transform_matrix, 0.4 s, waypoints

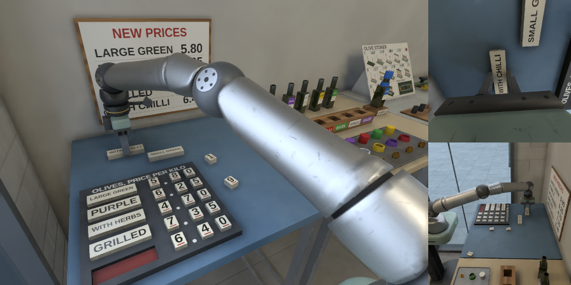R 731 210 22, 0 0 -100, -100 4 0, 29. Base. Camera 53 264 413, 76 -42 -50, -47 -88 2
matrix: -0.036 -0.999 -0.001 0.731 -0.999 0.036 0.000 0.210 0.000 0.001 -1.000 0.022; gripper: 0.029
base: 0.000 0.000 0.000

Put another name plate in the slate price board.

matrix: -0.035 -0.999 0.000 0.720 -0.999 0.035 0.001 0.211 -0.001 0.000 -1.000 0.053; gripper: 0.019
